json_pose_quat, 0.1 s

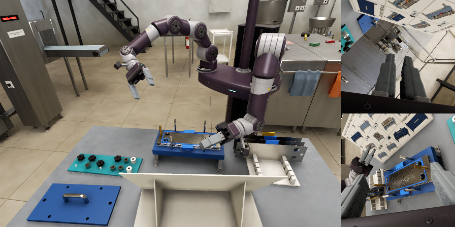R 595 -101 298, 21 81 -54, 46 -57 -68, 93. L 580 248 187, 95 -29 -14, 28 50 82, 13. Base. Camera 1003 587 651, -54 -66 -52, -76 65 -4
{"right": {"position": [0.595, -0.101, 0.298], "rotation": [0.433, -0.862, -0.164, -0.205], "gripper": 0.093}, "left": {"position": [0.580, 0.248, 0.187], "rotation": [0.617, 0.452, 0.606, 0.219], "gripper": 0.013}, "base": [0.000, 0.000, 0.000]}

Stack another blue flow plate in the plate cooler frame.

{"right": {"gripper": 0.094}, "left": {"position": [0.567, 0.271, 0.190], "rotation": [0.572, 0.331, 0.711, 0.240]}}
